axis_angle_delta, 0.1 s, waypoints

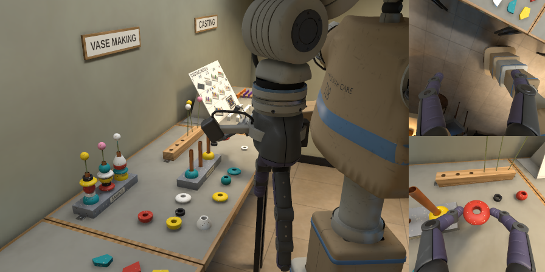R 296 -595 92, 65 -49 -57, -60 -80 0, 48, tips 0 -33 146, 0 32 146. L 323 367 371, 0 0 -100, 0 -100 0, 126, tips 0 75 146, 0 -74 147. Base. Camera 418 744 640, -3 -93 -38, -100 3 -1

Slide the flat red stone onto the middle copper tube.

right position: 3.2 5.1 7.5; rotation: 0.00 0.01 1.00 3.5; gripper: 3.4; thumb: 0.0 0.8 -0.1; index: 0.0 -1.1 -0.2
left position: 0.0 0.0 0.0; rotation: -0.47 -0.88 0.03 0.1
base: 0.0 0.1 0.0
